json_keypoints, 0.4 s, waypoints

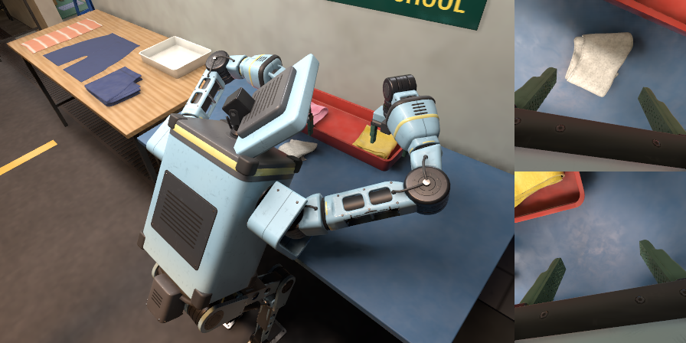R 507 -294 185, 1 -1 -100, 1 -100 1, 100. L 454 46 137, 10 1 -99, 12 -99 0, 110. Base. Camera -331 -651 945, 45 56 -70, 70 -71 -11
{"right": {"points": [505.9, -292.2, 304.8, 506.5, -233.8, 184.1, 507.3, -353.7, 185.7]}, "left": {"points": [442.1, 44.5, 256.0, 461.6, -18.9, 136.7, 446.5, 110.2, 136.4]}, "base": [0.0, 0.0, 0.000]}

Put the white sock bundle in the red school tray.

{"right": {"points": [506.1, -292.0, 304.7, 506.7, -233.6, 183.9, 507.5, -353.5, 185.5]}, "left": {"points": [427.7, 50.3, 134.6, 436.5, -15.2, 15.2, 442.8, 114.7, 15.2]}, "base": [0.1, 0.0, 0.000]}
